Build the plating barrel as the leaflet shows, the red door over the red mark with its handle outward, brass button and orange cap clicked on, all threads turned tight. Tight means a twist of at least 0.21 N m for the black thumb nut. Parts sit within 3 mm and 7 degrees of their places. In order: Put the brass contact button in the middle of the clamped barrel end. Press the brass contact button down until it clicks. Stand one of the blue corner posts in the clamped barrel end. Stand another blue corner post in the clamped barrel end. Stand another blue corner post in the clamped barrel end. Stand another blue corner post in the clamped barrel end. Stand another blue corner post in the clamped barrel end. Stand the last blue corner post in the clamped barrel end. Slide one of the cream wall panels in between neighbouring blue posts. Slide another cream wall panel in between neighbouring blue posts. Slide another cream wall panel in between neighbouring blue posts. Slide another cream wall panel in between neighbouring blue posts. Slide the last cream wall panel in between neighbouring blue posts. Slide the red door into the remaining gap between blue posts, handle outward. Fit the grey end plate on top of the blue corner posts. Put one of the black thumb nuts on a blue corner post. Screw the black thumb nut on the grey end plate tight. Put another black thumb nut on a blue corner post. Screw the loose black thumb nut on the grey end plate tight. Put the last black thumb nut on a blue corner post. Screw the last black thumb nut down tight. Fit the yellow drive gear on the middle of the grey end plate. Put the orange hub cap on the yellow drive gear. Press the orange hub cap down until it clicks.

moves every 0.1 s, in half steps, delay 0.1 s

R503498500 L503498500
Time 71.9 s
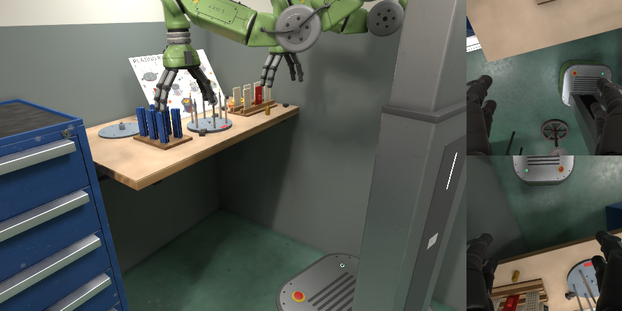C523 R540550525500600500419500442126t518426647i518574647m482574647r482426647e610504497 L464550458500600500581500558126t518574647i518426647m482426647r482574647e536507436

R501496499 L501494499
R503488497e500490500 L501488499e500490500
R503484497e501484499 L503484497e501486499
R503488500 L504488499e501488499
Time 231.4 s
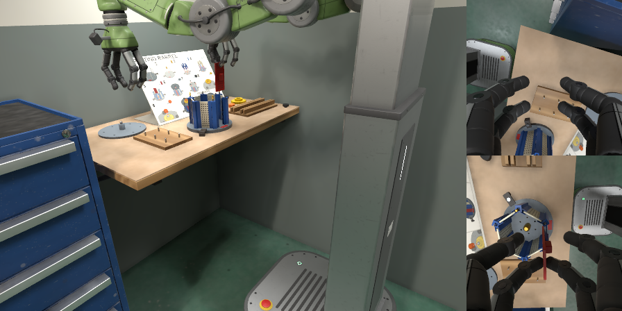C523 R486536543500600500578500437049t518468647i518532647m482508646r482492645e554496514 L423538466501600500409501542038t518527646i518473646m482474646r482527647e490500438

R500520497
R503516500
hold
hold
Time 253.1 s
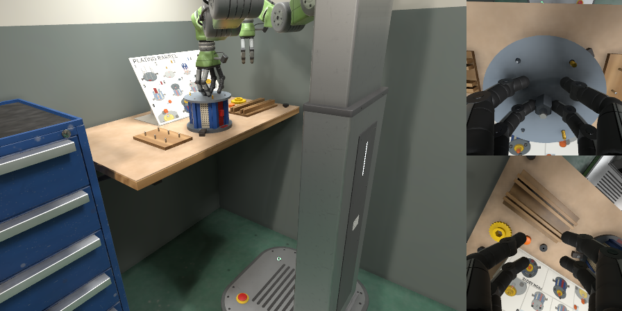C523 R514541605500600500491500400040t518472646i518528646m482527646r482473646e547500538 L474561545501600502437502422038t518527646i518473646m482482649r482517649e491498468

R608596529503602500500t500498501i500504501m500505501r500495501 L500480497t500504500i500497500m500498500r500502500
R615604513502606499500i500504501m500504501 L499454496t500503500i500496500m500496499r500504499
R616604497502606499500t500496501 L495426494t500501500i500499500m500496499r500505499
R609602482502598499500i500503501 L479410486t500499500i500501500m500493498r500508498
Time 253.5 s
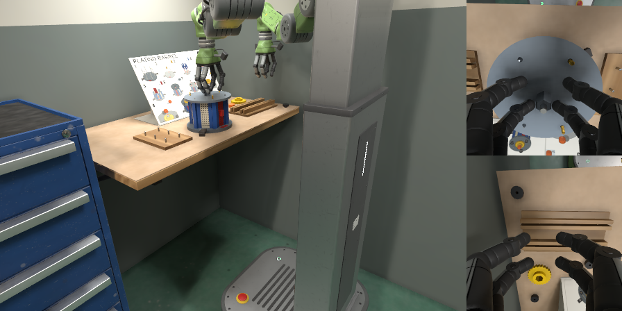C523 R536561611500600500429500429034t518474646i518524646m482524646r482476646e554510537 L474557544501600502437502422045t518531646i518470646m482480649r482519649e491497468

R596594472502586499500 L457412475t500497500i500503500m500493498r500508498
R570572472502564499500m500501500 L427434461497500500500t500496500i500503500r500505499
R543546481502540499500 L403462450m500498499
R520522489502520499500 L390484437
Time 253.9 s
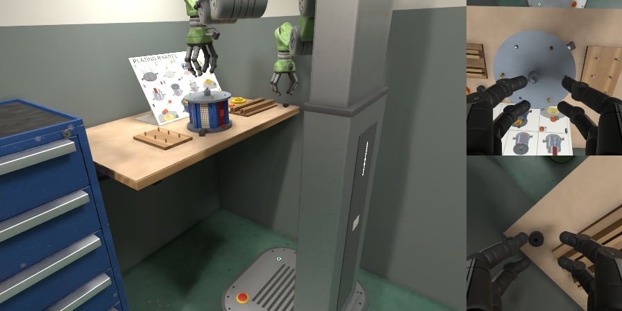C523 R555580607500600500402499482039t518473646i518527647m482527646r482473646e560519530 L466540540501600503437502422042t518529646i518471646m482473647r482527647e489490466

L391494428
L398498421
L404500415
Re500498500 L410498410e478516469
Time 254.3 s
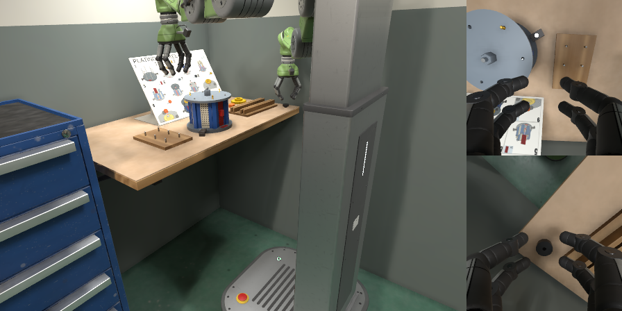C523 R557583606500600500400500491039t518473646i518527647m482527646r482473646e561520529 L444538526502600502437502422039t518527646i518472646m482472647r482528647e482490460

L416500405
L423500400
L429500395497500503500
L435500390
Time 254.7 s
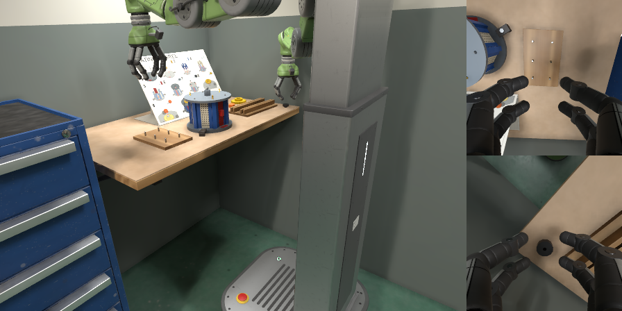C523 R558583606500600500400500491039t518473646i518527647m482527646r482473646e561520529 L426538508501600502437502422039t518527646i518472646m482472647r482528647e479492453

L441500385
L450500381
L456498379
L465498382
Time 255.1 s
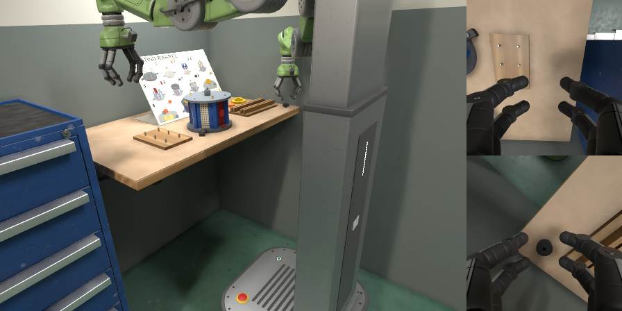C523 R558583606500600500400500491039t518473646i518527647m482527647r482473646e561520529 L413538484501600501437502422039t518527646i518472646m482472647r482528647e477494445

L473500393
L483500421
L490500449
L497500477
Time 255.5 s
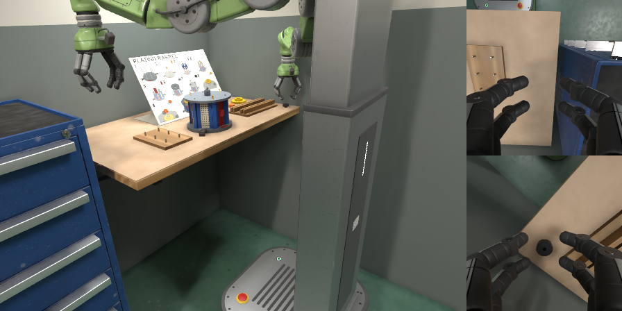C523 R558583606500600500400500491039t518473646i518527647m482527647r482473646e561520529 L407538463501600501437502422039t518527646i518472646m482472647r482528647e478495439

L501500492498500501500
hold
hold
hold
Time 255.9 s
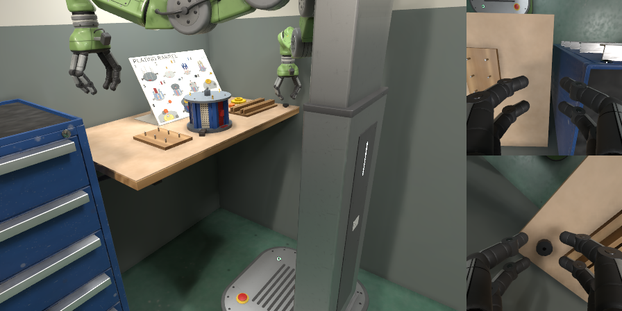C523 R558583606500600500400500491039t518473646i518527647m482527646r482473646e561520529 L406538460500600501437501422039t518527646i518472646m482472647r482528647e478495439

hold
L502500499
hold
L501500502
hold
L502500499
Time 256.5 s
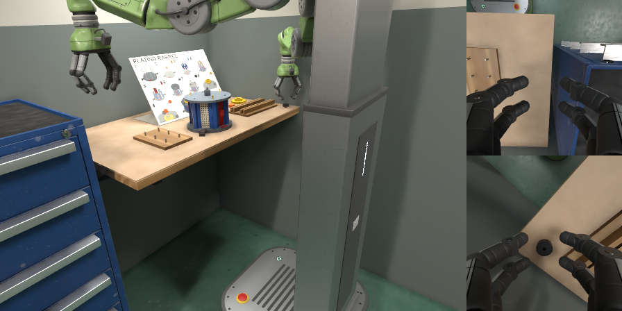C523 R558583606500600500400500491039t518473646i518527647m482527647r482473646e561520529 L406538460500600501437500422039t518527646i518472646m482472647r482528647e478495439

hold
R502510499500502500500
R500532500500508500500
R500546500500510500500
R500546500
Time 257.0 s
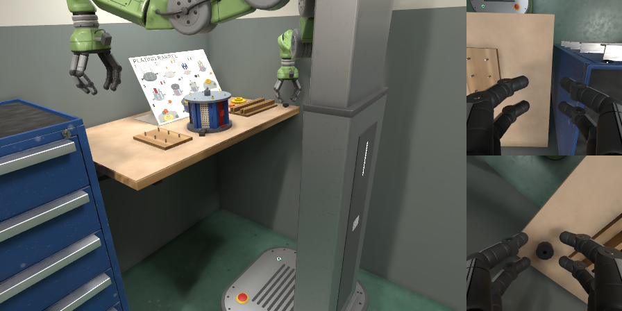C523 R557587606500600500400500495039t518473646i518527647m482527647r482473646e561520529 L406539460500600501437500422039t518527646i518472646m482472647r482528647e478495439

R500534500501502502500
R500516497501502502500
R500502497
hold
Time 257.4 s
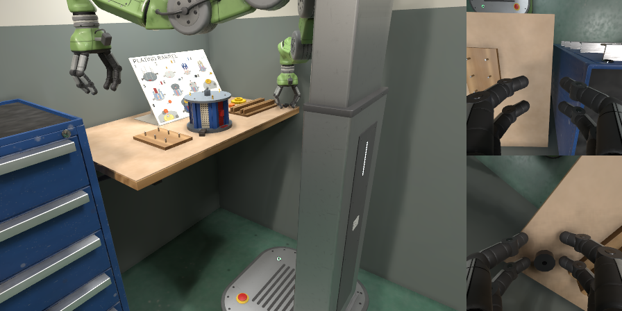C523 R557593606500600500400500497039t518473646i518527647m482527647r482473646e561522530 L406539460500600501437500422039t518527646i518472646m482472647r482528647e478495439

hold
Rt500508500i500495500m500496501r500504501
Ri500495500
Rt500508500r500504501
Rt500505500i500495500m500495500r500505500
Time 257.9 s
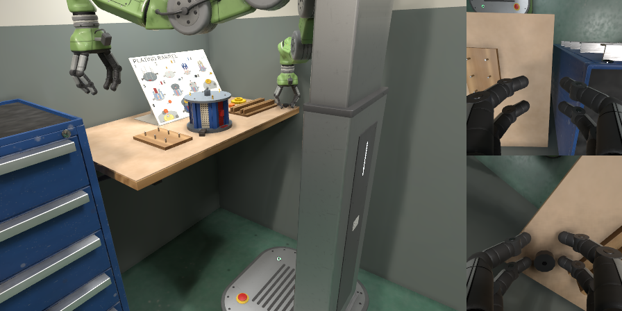C523 R557593606500600500400500497030t518478646i518524647m482525647r482475647e561522529 L406539460500600501437500422039t518527646i518472646m482472647r482528647e478495439

Ri500495500m500494500r500505500
Rt500502500i500495500m500494500r500506500
Ri500496500m500494500
Ri500497500m500494499r500506500
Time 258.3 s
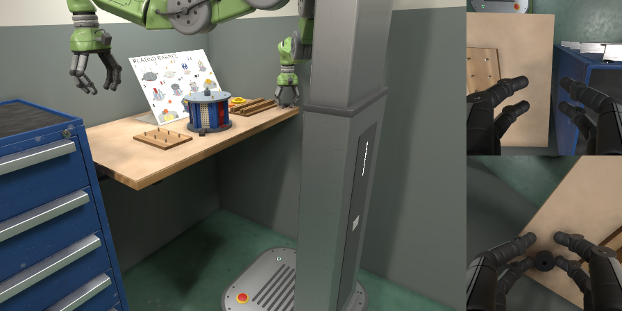C523 R557593606500600500400500497020t518483646i518519647m482522648r482478648e561522529 L406539460500600501437500422039t518527646i518472646m482472647r482528647e478495439

Rm500493499r500506499
Rr500507499
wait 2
R502494499
R499482498500498500500
R490452503500490500500
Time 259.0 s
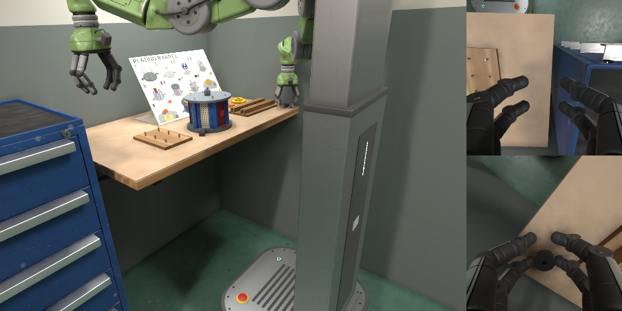C523 R557592606500600500400500497017t518483646i518516647m482521649r482479649e561522529 L406539460500600501437500422039t518527646i518472646m482472647r482528647e478495439

R475424504500478500500
R449406507500456500500
R426400510500436500500
R403396514500416500500
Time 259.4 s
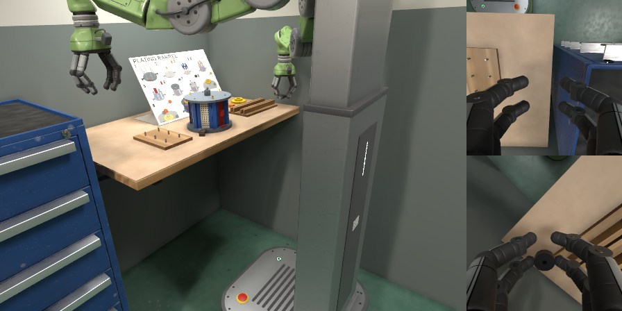C523 R552579607500600501402500480017t518483646i518516647m482521649r482479649e559519530 L407539460500600501437500422039t518527646i518472646m482472647r482528647e478495439

R392398510499404498500
R387406503497398500500
R391420498498396501500
R394446493498396501500
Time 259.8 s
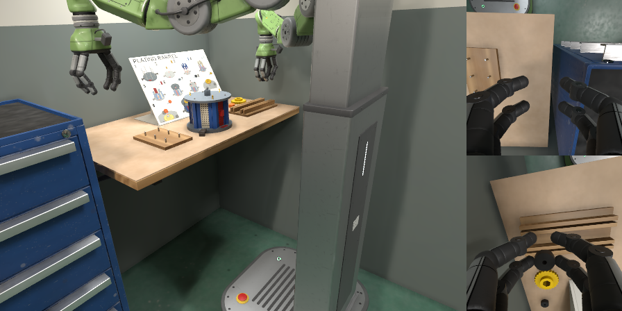C523 R531559609501600500434501425017t518483646i518516647m482521649r482479649e553510537 L406539460500600500437500422039t518527646i518472646m482472647r482528647e478495439

R399472486500398500500
R401488479500398503500
R405496474500396503500
R408498469501396502500e464476500 Le498502501
